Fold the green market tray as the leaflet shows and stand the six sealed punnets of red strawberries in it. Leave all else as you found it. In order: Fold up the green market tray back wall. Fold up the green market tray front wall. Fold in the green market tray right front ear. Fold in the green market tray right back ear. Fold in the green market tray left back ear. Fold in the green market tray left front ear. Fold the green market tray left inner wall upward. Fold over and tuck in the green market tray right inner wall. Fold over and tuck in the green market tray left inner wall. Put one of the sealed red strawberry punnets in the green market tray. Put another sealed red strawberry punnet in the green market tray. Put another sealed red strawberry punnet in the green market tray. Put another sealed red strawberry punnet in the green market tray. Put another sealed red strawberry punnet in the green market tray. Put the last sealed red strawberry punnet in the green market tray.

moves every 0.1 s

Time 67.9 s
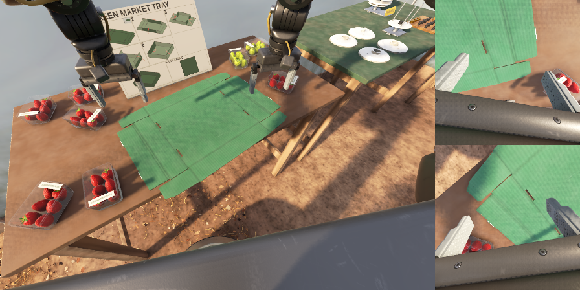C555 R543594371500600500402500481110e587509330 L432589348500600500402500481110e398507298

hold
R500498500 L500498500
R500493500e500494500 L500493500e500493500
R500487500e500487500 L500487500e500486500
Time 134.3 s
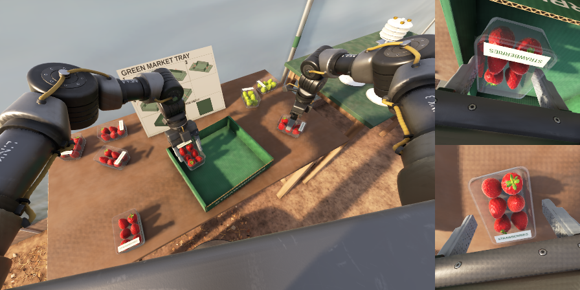C555 R587653388500600499552500585098e599553335 L474651340524591466581501559078e426557316

R500522499 L499522500
R499513499 L500514499
R500507500500500500478 L500508499500500500505
hold
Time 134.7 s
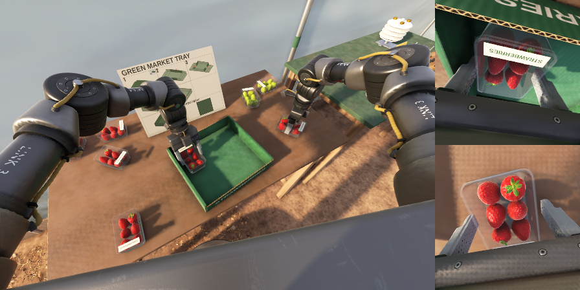C555 R587659388500600500552500585087e598557335 L474657341524591466581501559078e429562316

hold
hold
R500497499 L500497500
R500485499 L500484500
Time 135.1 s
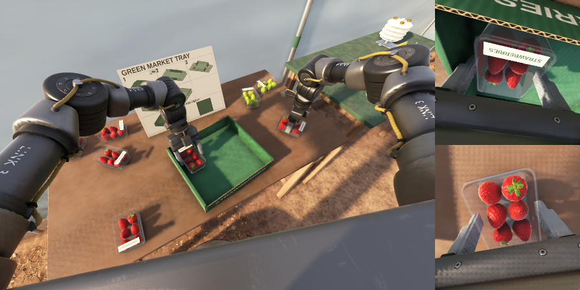C555 R587658388500600500552500585078e598557335 L474656341524591466581501559083e429562316

R499469500 L500469500
R499455500 L499455499e487467501
R496448496 L496450495500501500503e483463500
R486450487500503500500 L486458483500502499500e467469495
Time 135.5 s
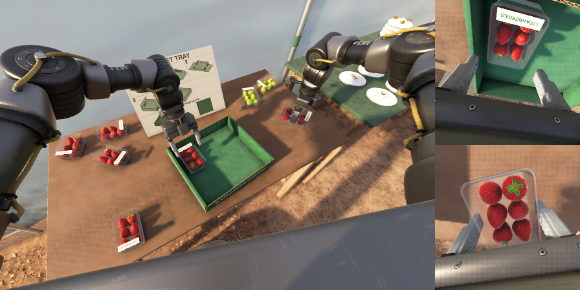C555 R586639387500600500553500585078e602546334 L473637339523591467581500558086e423550316

R472457478500505500500 L474472469500503500504
R460474469500508500500 L464489460500503500500
R452489463500509500500 L460501455500504499500
R451498460499510500500 L460506454499504499500
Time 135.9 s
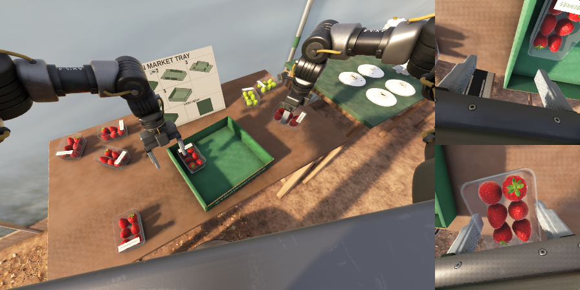C555 R569630374500600501562499578078e607539331 L459634323522591466584499554087e402545311

R450499460499510500500e492498504 L461506454499504500505
R451500460499510500500e486499507 L461507454499504500500
R450500460499510501500e479496509 L460507454499504500500
R450500460499510501500e473497511 L461506455499504500500
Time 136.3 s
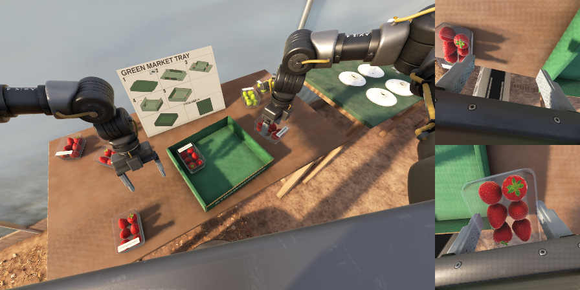C555 R549630357500600500573500568078e601538333 L442637303520591465587500549092e382547300

R452500462500509500500e471497511 L463505457500504500504
R458503466500508500500 L466505461500504500500
R466508471499507500500 L470505465499503500500e473499475
R478516482499505501500 L476503472499503501500e481498481
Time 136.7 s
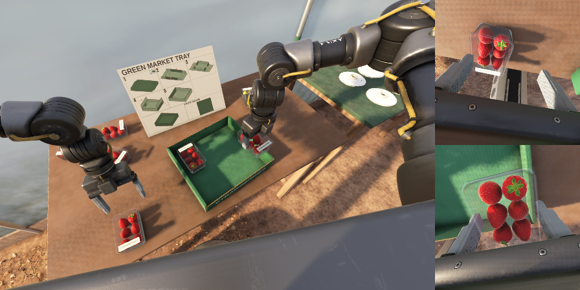C555 R533632344500600500580500560078e589538338 L429639288519591463589499545096e369548289

R489523491 L482503478
R497517497500501500500 L490502487500501500500
R499506500
hold
